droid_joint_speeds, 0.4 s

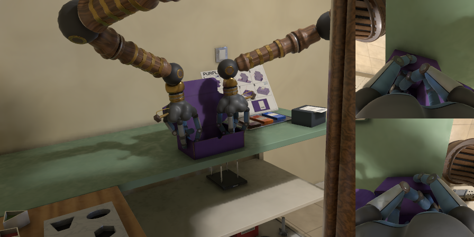R joints 34 74 -109 95 69 -78 -67, 651 -131 889, 0 -10 -100, -69 72 -7, 0, tips 0 35 120, 9 -1 178, -2 24 178, -30 -4 179. L joints 34 83 -117 96 81 -59 -52, 658 107 900, 1 -10 -100, 46 88 -8, 0, tips 0 -34 122, 9 3 179, 2 -33 183, -37 -11 183. Torso joints 467. Base. Camera -369 564 1299, 89 -38 -25, -41 -91 -9

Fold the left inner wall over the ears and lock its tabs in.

[0.00, 0.01, 0.01, 0.00, 0.01, -0.01, 0.00, 1.00, 0.000, -0.011, 0.003, -0.008, 0.005, -0.001, 0.010, 0.029, 0.007, 0.009, 0.027, 0.001, -0.07, 0.00, 0.01, -0.03, -0.01, -0.07, 0.68, 1.00, 0.000, 0.000, 0.000, 0.012, -0.003, 0.003, 0.003, -0.001, 0.000, 0.000, 0.000, 0.000, -0.006, 0.000, 0.000, 0.000]
